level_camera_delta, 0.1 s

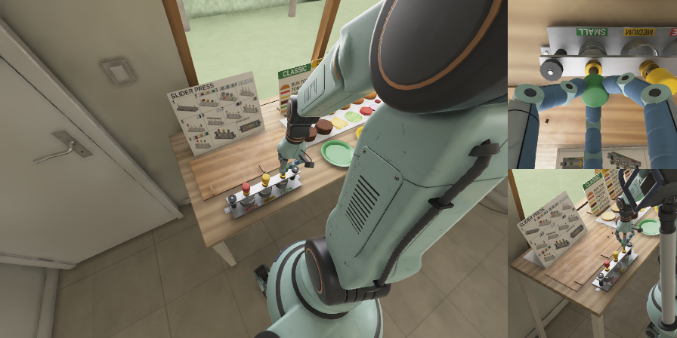R 124 524 384, -2 100 0, -100 -2 3, 21, tips 0 -16 144, 17 10 145, -16 11 145. Base. Head -30 55. Camera 670, 0 82 58, 100 0 0

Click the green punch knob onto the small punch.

R500505500500500500514t500535474i458475460m541475459 B500500500
